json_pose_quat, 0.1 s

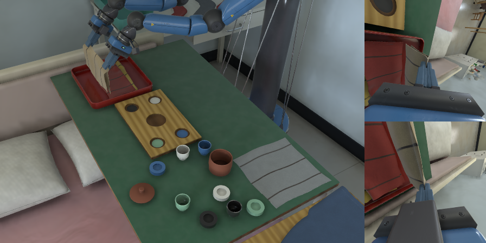R 805 -173 164, 66 3 -75, 75 3 66, 3. L 796 24 164, 66 3 -75, 75 3 66, 3. Base. Camera 1171 1362 1097, -36 -65 -67, -88 47 2
{"right": {"position": [0.805, -0.173, 0.164], "rotation": [0.244, 0.647, 0.676, 0.255], "gripper": 0.003}, "left": {"position": [0.796, 0.024, 0.164], "rotation": [0.242, 0.648, 0.675, 0.256], "gripper": 0.003}, "base": [0.000, 0.000, 0.000]}

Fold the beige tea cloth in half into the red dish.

{"right": {"position": [0.823, -0.173, 0.159], "rotation": [0.250, 0.645, 0.674, 0.260], "gripper": 0.000}, "left": {"position": [0.814, 0.024, 0.160], "rotation": [0.249, 0.645, 0.674, 0.259], "gripper": 0.004}}
